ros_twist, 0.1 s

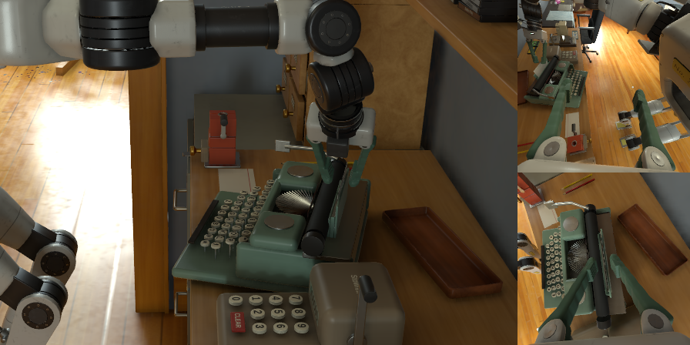R 711 -416 179, 15 54 -83, 96 -28 0, 27. L 423 -13 408, -22 -84 -50, -96 28 -5, 124. Camera 462 -1666 750, 8 91 -41, 100 -7 3

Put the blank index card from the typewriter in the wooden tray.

right_twist: {linear: {x: -0.001, y: -0.001, z: 0.000}, angular: {x: 0.00, y: 0.00, z: 0.00}}
right_gripper: {position: 0.027}
left_twist: {linear: {x: 0.000, y: -0.001, z: 0.000}, angular: {x: 0.00, y: 0.00, z: 0.00}}
left_gripper: {position: 0.124}
